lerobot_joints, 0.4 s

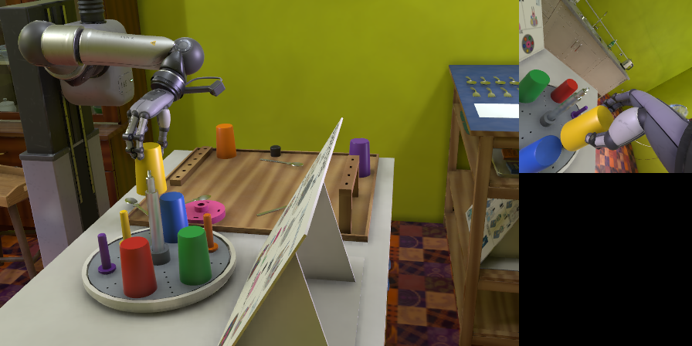R joints 141 67 33 85 -118 -106 114, 425 -535 1004, -8 -24 -97, -33 -91 25, 43, tips 13 10 105, 20 65 106, 6 65 105, -9 36 47. Torso joints 723. Base. Camera 863 -1429 1336, -24 90 -37, 97 24 -4
{"j1.pos": 140.6, "j2.pos": 66.9, "j3.pos": 32.8, "j4.pos": 84.9, "j5.pos": -118.1, "j6.pos": -106.5, "j7.pos": 113.6, "grip.pos": 53, "thumb_x.pos": 12.8, "thumb_y.pos": 9.9, "thumb_z.pos": 104.6, "index_x.pos": 20.3, "index_y.pos": 65.0, "index_z.pos": 105.6, "middle_x.pos": 5.6, "middle_y.pos": 65.2, "middle_z.pos": 105.2, "ring_x.pos": -9.1, "ring_y.pos": 35.9, "ring_z.pos": 46.8, "t1.pos": 723.3, "forward.pos": 0.0, "left.pos": 0.0, "turn_left.pos": 0.0}

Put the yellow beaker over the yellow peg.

{"j1.pos": 146.9, "j2.pos": 67.9, "j3.pos": 20.0, "j4.pos": 82.1, "j5.pos": -111.9, "j6.pos": -108.9, "j7.pos": 122.4, "grip.pos": 34, "thumb_x.pos": 12.9, "thumb_y.pos": 22.2, "thumb_z.pos": 103.6, "index_x.pos": 19.7, "index_y.pos": 59.7, "index_z.pos": 105.0, "middle_x.pos": 5.4, "middle_y.pos": 58.9, "middle_z.pos": 103.3, "ring_x.pos": -9.1, "ring_y.pos": 36.0, "ring_z.pos": 46.8, "t1.pos": 723.8, "forward.pos": 0.0, "left.pos": 0.0, "turn_left.pos": 0.0}
